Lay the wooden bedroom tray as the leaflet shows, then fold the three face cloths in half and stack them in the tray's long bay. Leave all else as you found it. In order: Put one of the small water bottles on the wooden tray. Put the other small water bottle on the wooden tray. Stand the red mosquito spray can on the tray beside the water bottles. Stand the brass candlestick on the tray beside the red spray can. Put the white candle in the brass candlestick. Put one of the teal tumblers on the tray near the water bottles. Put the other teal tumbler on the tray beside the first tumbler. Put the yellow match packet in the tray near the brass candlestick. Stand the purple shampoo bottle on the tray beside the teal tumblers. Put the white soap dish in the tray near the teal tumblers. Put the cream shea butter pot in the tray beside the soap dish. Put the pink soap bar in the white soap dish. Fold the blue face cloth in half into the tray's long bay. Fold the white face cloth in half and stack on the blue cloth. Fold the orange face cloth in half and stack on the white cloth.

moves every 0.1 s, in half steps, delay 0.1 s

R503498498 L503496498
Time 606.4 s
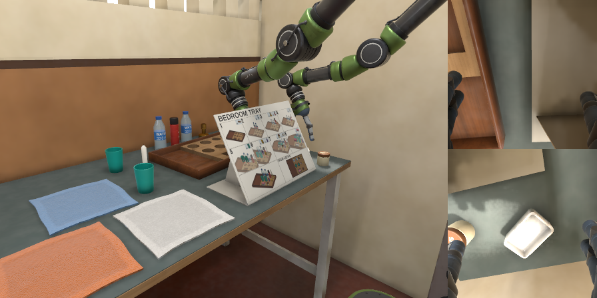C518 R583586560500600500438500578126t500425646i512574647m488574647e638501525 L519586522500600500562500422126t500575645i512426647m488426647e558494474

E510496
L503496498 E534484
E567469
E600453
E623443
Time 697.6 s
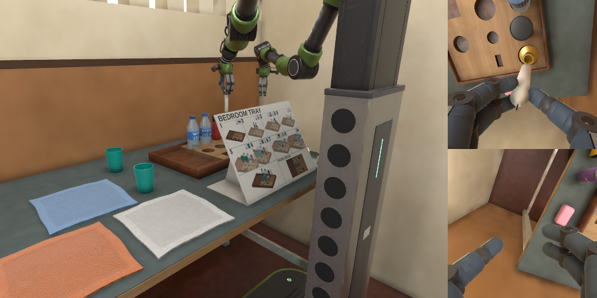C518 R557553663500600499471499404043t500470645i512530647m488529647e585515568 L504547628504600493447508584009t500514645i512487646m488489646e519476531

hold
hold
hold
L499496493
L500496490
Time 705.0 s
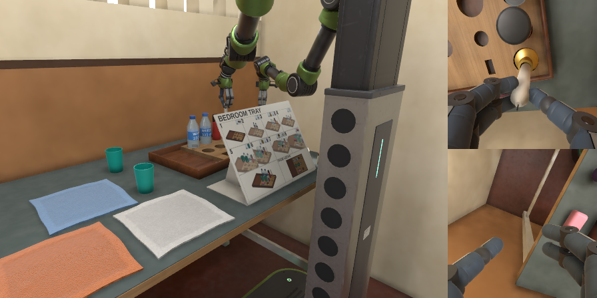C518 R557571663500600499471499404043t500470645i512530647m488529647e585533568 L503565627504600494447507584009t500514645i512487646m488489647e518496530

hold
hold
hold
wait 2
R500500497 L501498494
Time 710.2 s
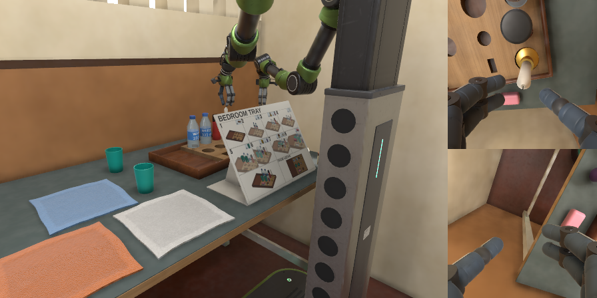C518 R557566663500600499471500404043t500470645i512530647m488529647e585529569 L504559627504600494447507584038t500528645i512473647m488473647e519493529

R500442497e498440504 L499442496e498434504
R499442496e498440504 L499442496e498434504
R499442496e498440504 L501442494e498434504
R499440496e498440504 L501440494e498434504
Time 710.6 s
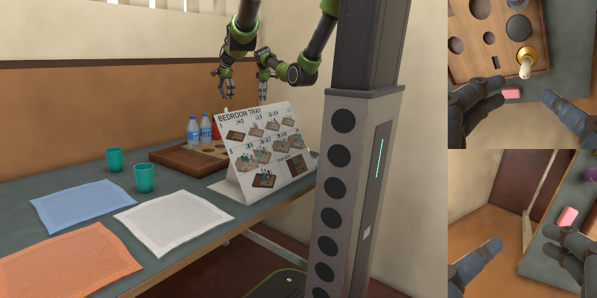C518 R557556663500600499471499404043t500470645i512530647m488529647e585520569 L503550627504600494447507584038t500528645i512473647m488473647e519485529

R500442497e498440504 L501440494e498434504
R500440497e498440504 L501440494e498434504
R500442497e498440504 L501442494e498432504
R500450497e498440501 L501450494e499430506
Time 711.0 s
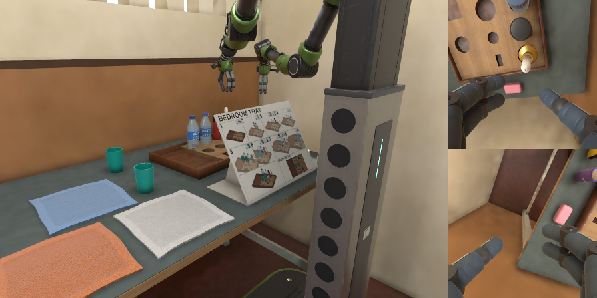C518 R557548663500600499471499404043t500470645i512530647m488529647e585511569 L504542627504600494447507584038t500528645i512473647m488473647e519476529

R500464497e498452501 L501464494e498440507
hold
hold
hold
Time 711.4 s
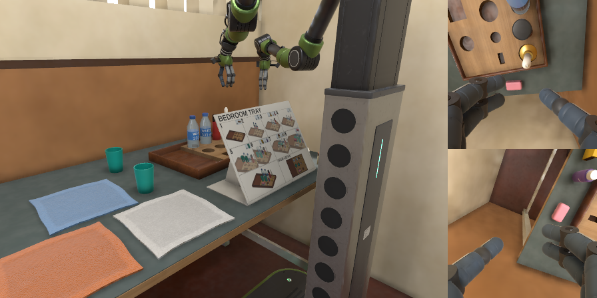C518 R557544663500600499471499404043t500470645i512530647m488529647e585506568 L504538627504600493447508584038t500528645i512473647m488473647e519469530

R500496497
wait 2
L501496494
L491498486500498500500t500509500i500491500m500491500
L477502469501494502500t500517500i500483500m500483500
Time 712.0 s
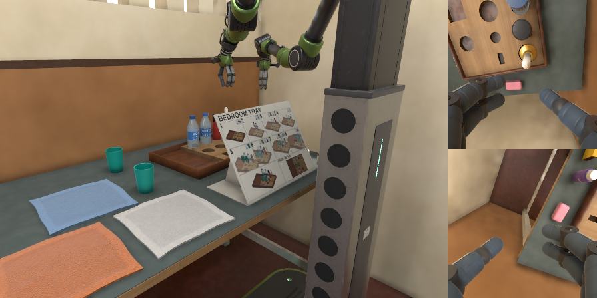C518 R557544663500600499471499404043t500470645i512530647m488529647e585506568 L504538627504600494447507584038t500528645i512473647m488473647e518470529

L455508446501488502500t500524500i500476500m500476500
L435514421503482500500
L418518404503478500500
L409522394503476500500
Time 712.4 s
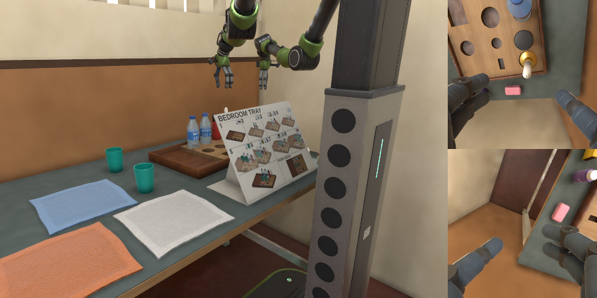C518 R557544663500600499471499404043t500470645i512530647m488529647e585506568 L495540618504600495440506580085t500552645i512450647m488450647e516483520

L407522390501476502500
L407522390501476502500
L407522390500476503500
L408522392501476502500
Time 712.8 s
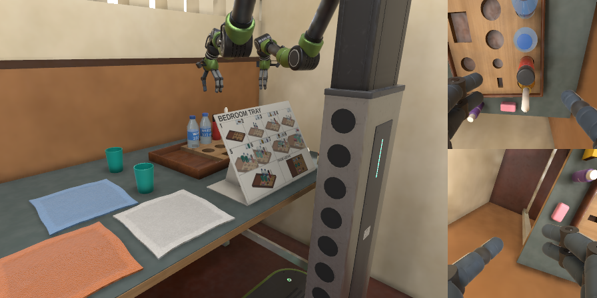C518 R557544663500600499471499404043t500470645i512530647m488529647e585506568 L483543604504600497432505573087t500553645i512448647m488448647e511496507

L408524392501474502500
L406524393501474502500
L403526393501474502500
L402526397501474502500
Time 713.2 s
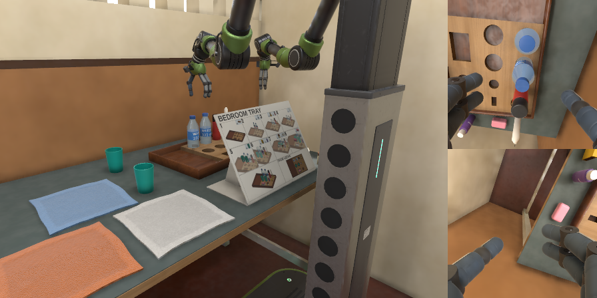C518 R557544663500600499471499404043t500470645i512530647m488529647e585506568 L468547588503600498423504563087t500553645i512448647m488448647e508504495

L400528398500474503500
L398528402500474503500
L398530402498474501500
L397530404500474500500
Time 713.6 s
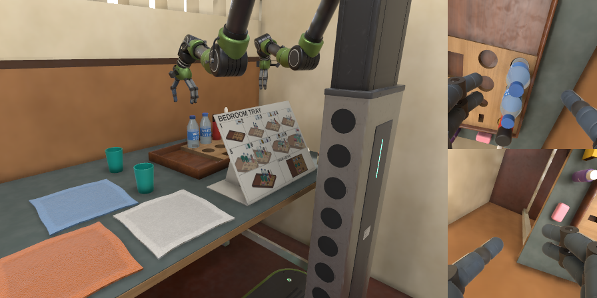C518 R557544663500600499471499404043t500470645i512530647m488529647e585506568 L453551573503600499415503552087t500553645i512448647m488448647e505507487

L397530404500474500500
L397530404501474502500
L398530402500476503500
L398530402500476503500
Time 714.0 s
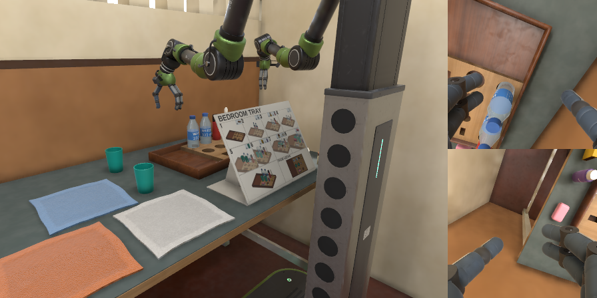C518 R557544663500600499471499404043t500470645i512530647m488529647e585506568 L437556559503600499408503540087t500553645i512448647m488448647e501509481

L397530404498474501500
L397530404500474500500
L397530404500474500500
L398530405501474502500
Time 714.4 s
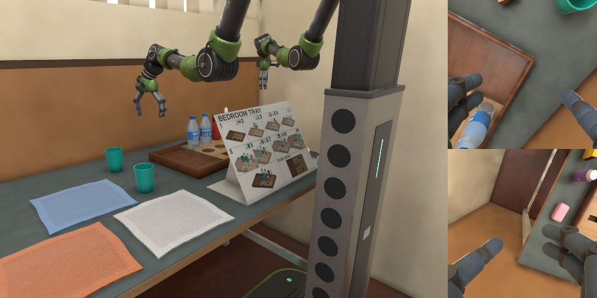C518 R557544663500600499471500404043t500470645i512530647m488529647e585506568 L421561545503600500404503527087t500553645i512448647m488448647e496509477

L401538408500476503500
L407548413500478503500
L414564421498484501500
L420580429
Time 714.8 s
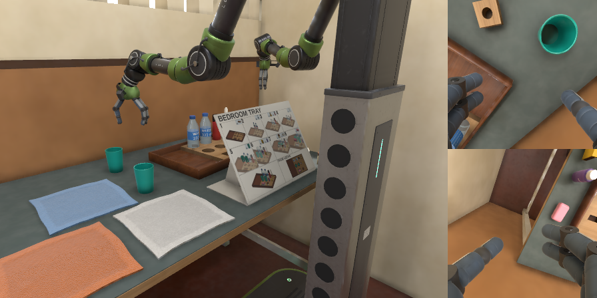C518 R557544663500600499471500404043t500470645i512530647m488529647e585506568 L405569530503600500401503514087t500553645i512448647m488448647e489507475

L432584440
L446576451
L465554467501500502500
L481530480
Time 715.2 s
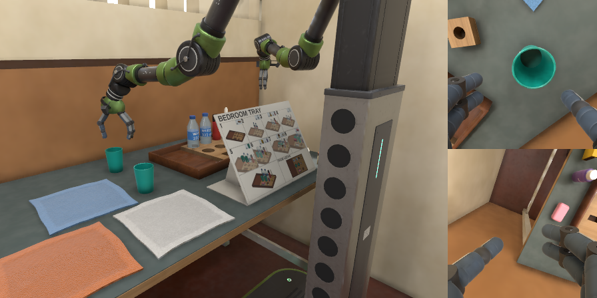C518 R557544663500600499471500404043t500470645i512530647m488529647e585506568 L396580522503600500401503512087t500553645i512448647m488448647e482504475

hold
hold
hold
hold
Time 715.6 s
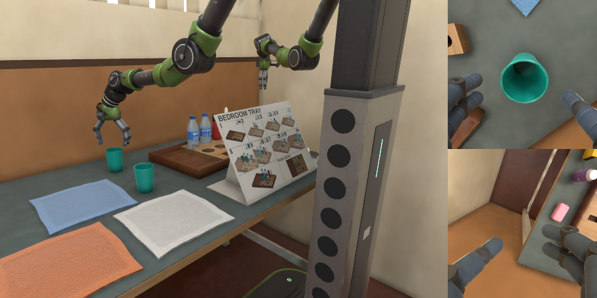C518 R557544663500600499471500404043t500470645i512530647m488529647e585506568 L394582521502600500401502512087t500553645i512448647m488448647e481503474

hold
hold
L501500502
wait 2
L501498502
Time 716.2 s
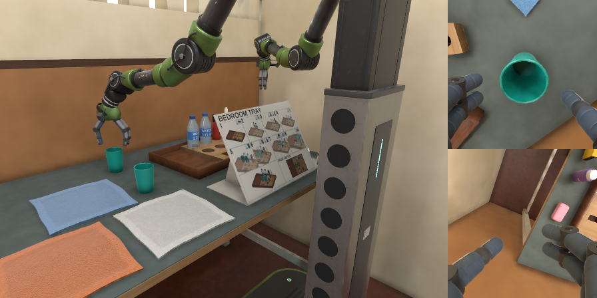C518 R557544663500600499471500404043t500470645i512530647m488529647e585506568 L394583521502600500401502512087t500553645i512448647m488448647e481503475

hold
hold
hold
L500514497t500496500i500503500m500503500
L502530496t500494500i500505500m500504500
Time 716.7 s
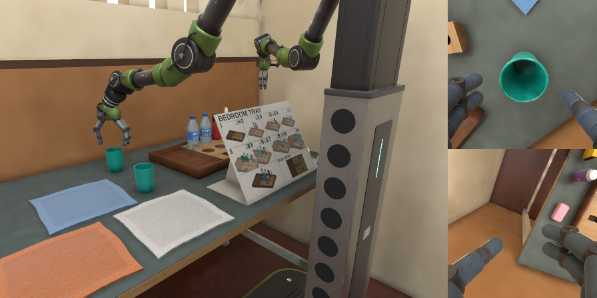C518 R557544663500600499471500404043t500470645i512530647m488529647e585506568 L394583521502600500401502512087t500552645i512448647m488448647e481503475

L502542496m500504500
L502546496t500498500i500501500m500501500
L502542496t500495500i500504500m500504500
L500534497t500499500i500502500m500502500
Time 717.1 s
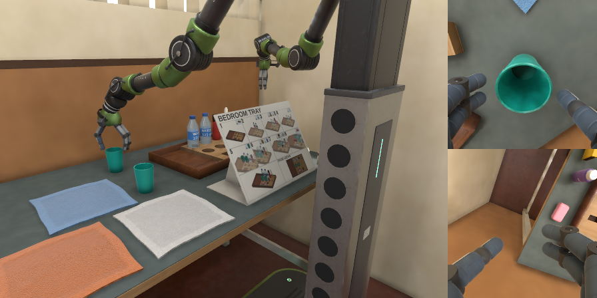C518 R557544663500600499471500404043t500470645i512530647m488529647e585506568 L394591521502600500401502512076t500546645i512453647m488453647e478500477

L502526496t500497500i500503500m500502500
L502516496t500502500i500501500
L503508497i500499500
Li500499500
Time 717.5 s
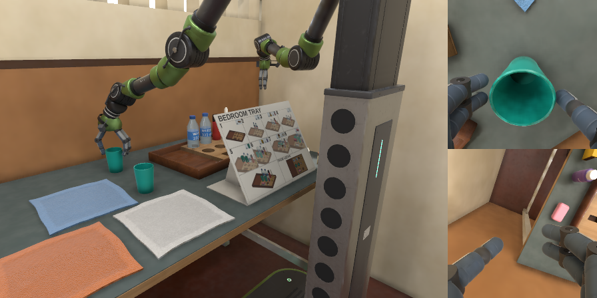C518 R557544663500600499471500404043t500470645i512530647m488529647e585506568 L393594521502600500401502512076t500547645i512454647m488453647e476499478

hold
hold
Lt500495500i500504500m500504500
Li500505500m500505500
Lt500495500i500505500
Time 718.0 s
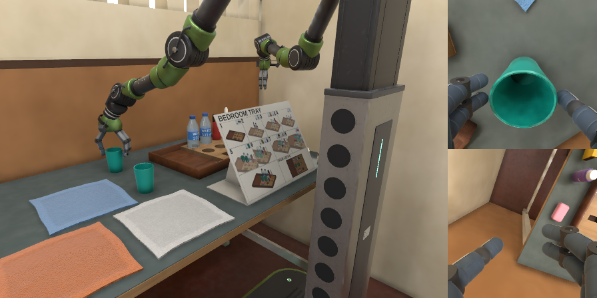C518 R557544663500600499471500404043t500470645i512530647m488529647e585506568 L394594521502600500401502512069t500543645i512457647m488457647e476499478

Lt500495500i500505500m500505500
Lt500495500i500505500m500505500
Lt500495500i500505500m500505500
Lt500495500i500505500m500505500
Lt500495500i500505500m500505500
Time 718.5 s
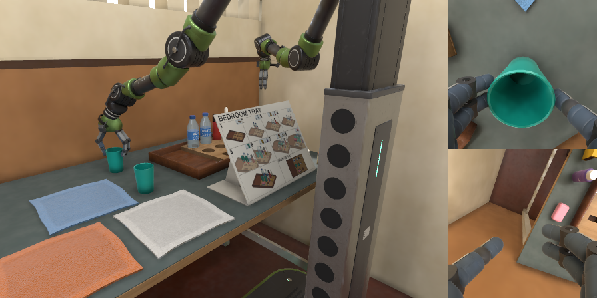C518 R557544663500600499471500404043t500470645i512530647m488529647e585506568 L394594521502600500401502512057t500538645i512463647m488463647e476499478

Lt500501500i500501500m500505500
Lt500498500i500501500m500501500
Lt500494499i500504499m500503499
Lt500490499i500506499m500504499
Lm500505499
Li500507499m500506499
hold
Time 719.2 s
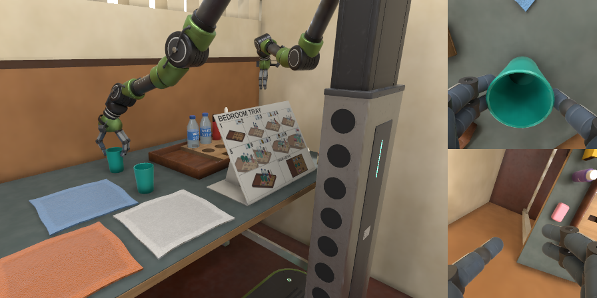C518 R557544663500600499471500404043t500470645i512530647m488529647e585506568 L394594521502600500401502512056t500536645i512463646m488464646e476499478

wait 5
L503476497
L504454499
L510426502
L516410507
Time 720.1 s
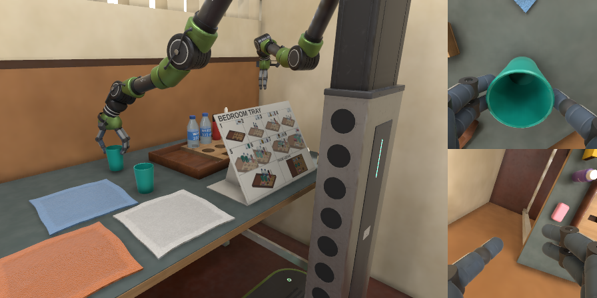C518 R557544663500600499471500404043t500470645i512530647m488529647e585506568 L394587521502600500401502512056t500537645i512463646m488464646e479501476

L534414513498498501500
L552428522
L575454534
L590474542500498500500
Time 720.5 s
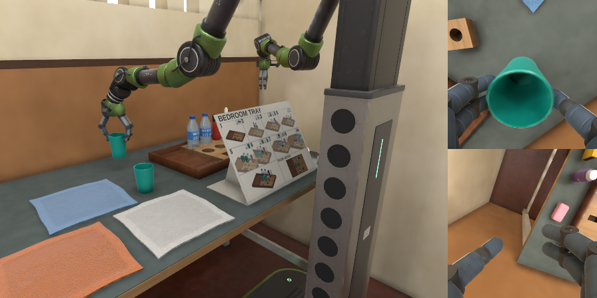C518 R557544663500600499471500404043t500470645i512530647m488529647e585506568 L402577525501600500401501511056t500537645i512463646m488464646e487507474

L602488548500496500500
L607496551
L610500551500496500500
L610500551
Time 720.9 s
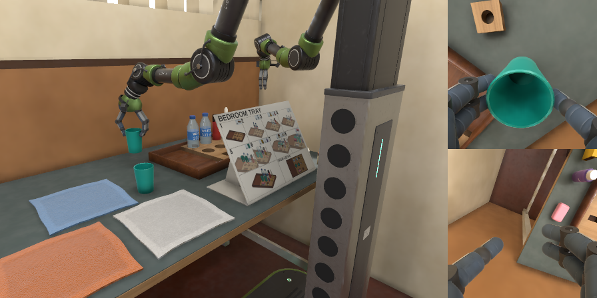C518 R557544663500600499471500404043t500470645i512530647m488529647e585506568 L418576533501600499400501509056t500537645i512463646m488464646e497511473

L610500551500496500500
L610500551
L610500551
L610500551501496502500
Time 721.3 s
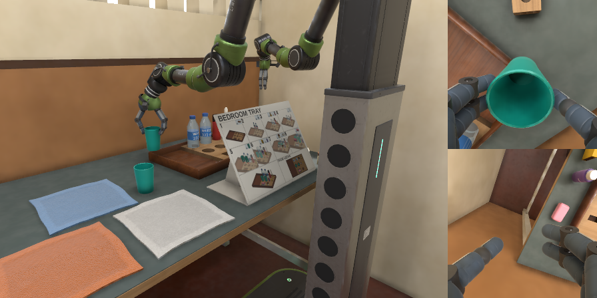C518 R557544663500600499471500404043t500470645i512530647m488529647e585506568 L432576540501600499400501508056t500536645i512463646m488464646e505513472

L610500551
L612502550
L610500551500496500500
L609502550
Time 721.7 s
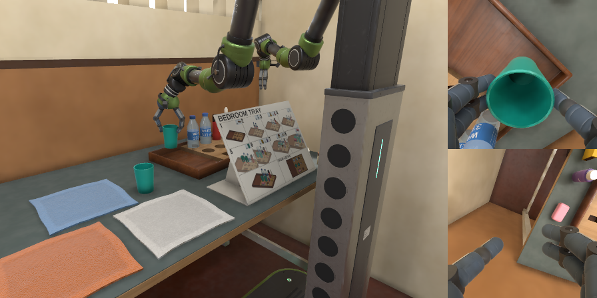C518 R557544663500600499471500404043t500470645i512530647m488529647e585506568 L451577550500600500400500506056t500537645i512463646m488464646e510514473

L609500550500496500500
L609500550
L609502550502496499500
L606506550
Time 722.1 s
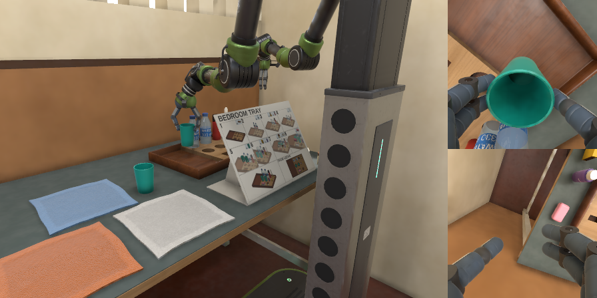C518 R557544663500600499471500404043t500470645i512530647m488529647e585506568 L468577558500600500400500504056t500537645i512463646m488464646e515514475

L599520550
L591534550500498500500
L571542542
L551542530
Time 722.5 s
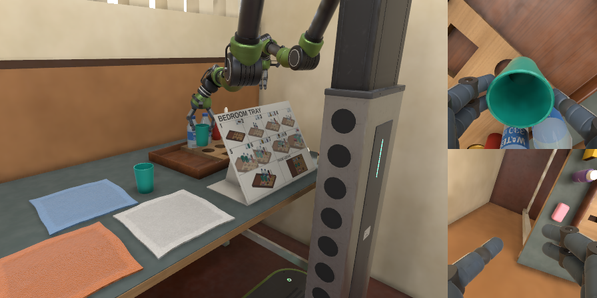C518 R557544663500600499471500404043t500470645i512530647m488529647e585506568 L480581565499600499400499503056t500537645i512463646m488464646e518512481

L529528520
hold
hold
hold
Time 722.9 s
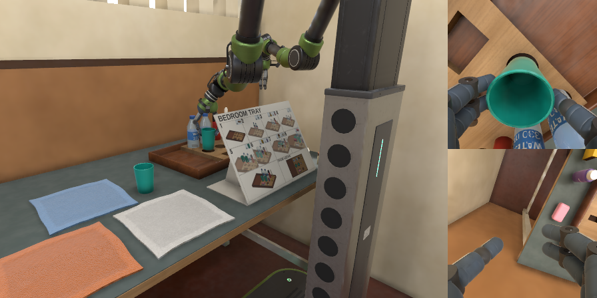C518 R557544663500600499471500404043t500470645i512530647m488529647e585506568 L484585567500600499400500503056t500537645i512463646m488464646e518511484

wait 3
L500500497
L499500496
L497500497
hold
hold
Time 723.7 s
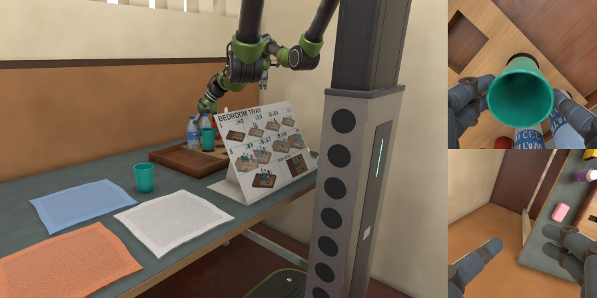C518 R557544663500600499471499404043t500470645i512530647m488529647e585506568 L483585567500600500400500503056t500537645i512463646m488464646e518511484

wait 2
L502500496
L501504494
L501508494
L501510494
L499510496
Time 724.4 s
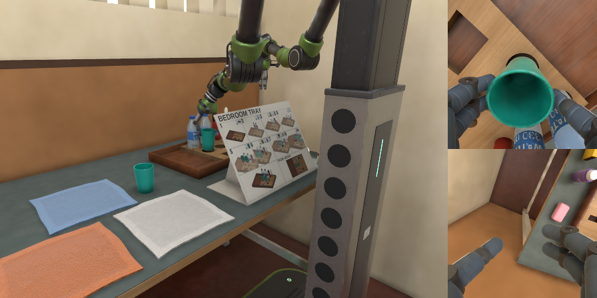C518 R557544663500600499471499404043t500470645i512530647m488529647e585506568 L484587567500600499400500503056t500537645i512463646m488464646e518511484

L500510497
L500510497
L500512497
L500512497
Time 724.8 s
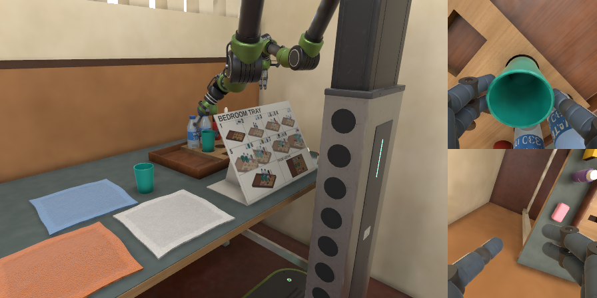C518 R557544663500600499471499404043t500470645i512530647m488529647e585506568 L483588567500600499400500503056t500537645i512463646m488464646e518511484

L500512497
L500510497
L500510497
L500510497
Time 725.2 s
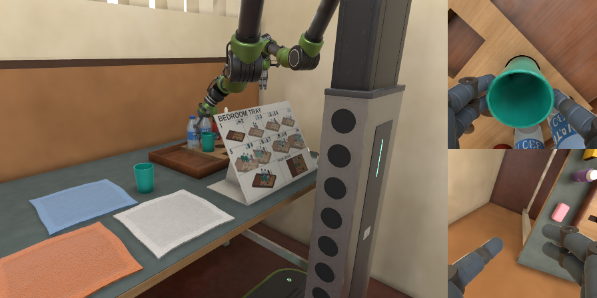C518 R557544663500600499471499404043t500470645i512530647m488529647e585506568 L483590567500600499400500503056t500537645i512463646m488464646e518511485

L500510497
L500510497
L500512497
L500510497
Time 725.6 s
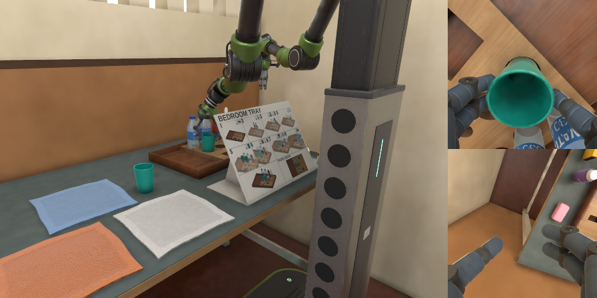C518 R557544663500600499471499404043t500470645i512530647m488529647e585506568 L483592567500600500400500503056t500537645i512464646m488464646e518510486

L500498497
hold
hold
L500496497
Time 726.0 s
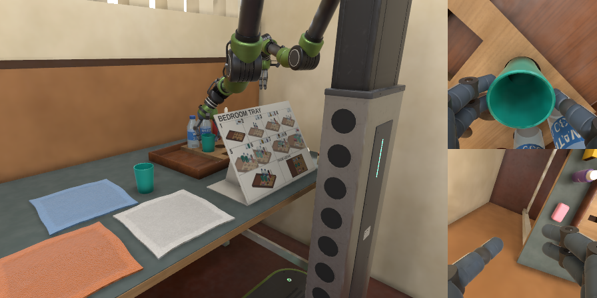C518 R557544663500600499471499404043t500470645i512530647m488529647e585506568 L483592567500600499400500503055t500537645i512464646m488464646e518510486

hold
hold
Lt500494499i500504500m500503500
Lt500499500i500501500m500501500
Lt500501500i500499500m500499500
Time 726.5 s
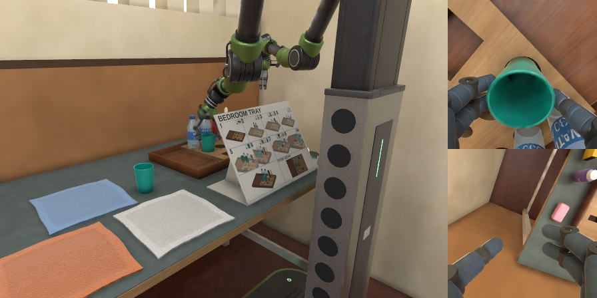C518 R557544663500600499471499404043t500470645i512530647m488529647e585506568 L483592567500600499400500503057t500538645i512463646m488463646e518510485

Lt500503500i500498500m500498500
Lt500504500i500497500m500496500
Lt500506500i500495500m500494500
Lt500511500i500490500m500489500
Lt500509500i500491500
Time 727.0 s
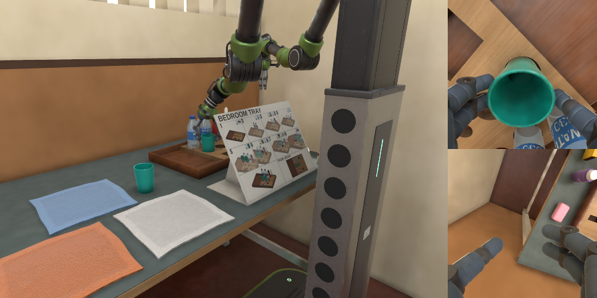C518 R557544663500600499471499404043t500470645i512530647m488529647e585506568 L483592567500600500400500503069t500544645i512458647m488457647e518510485

hold
hold
L500496497
L500488497i500499500
L499474496
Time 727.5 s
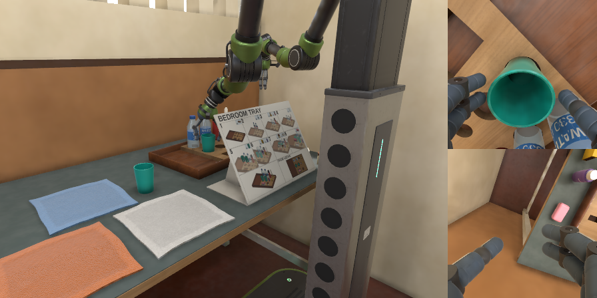C518 R557544663500600499471499404043t500470645i512530647m488529647e585506568 L483592567500600500400500503081t500550645i512452646m488451646e518510485

L501458494
L501448494
L501458494
L500474497
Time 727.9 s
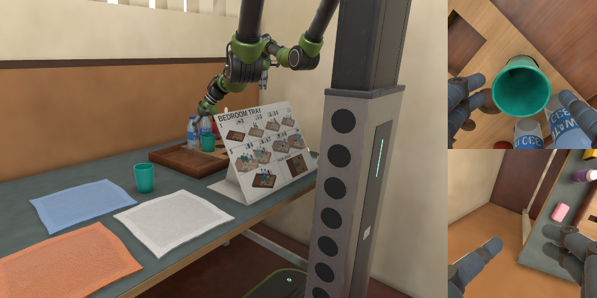C518 R557544663500600499471499404043t500470645i512530647m488529647e585506568 L484585567500600500400500503081t500550645i512451647m488451646e518511483

hold
hold
hold
hold
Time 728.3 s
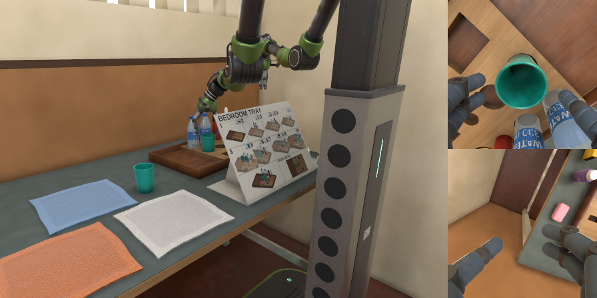C518 R557544663500600499471499404043t500470645i512530647m488529647e585506568 L483584567500600500400500503081t500550645i512451647m488451646e518511483

L495480488t500503500i500497500m500497500
L488462476
L473448452t500503500i500497500m500497500
L457444429
L444454411500498500500
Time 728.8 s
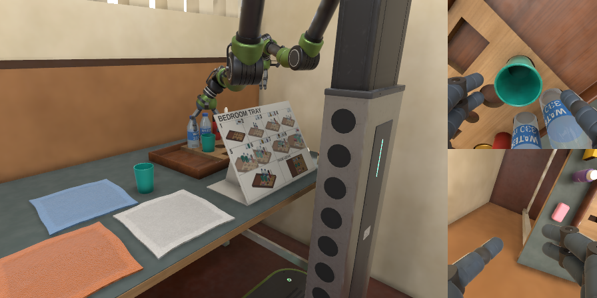C518 R557544663500600499471499404043t500470645i512530647m488529647e585506568 L481579563500600500400500503087t500553645i512449647m488449647e518514477

L437468402500496500500
L432482396500496500500
L426488392500496500500
L424490389500496500500
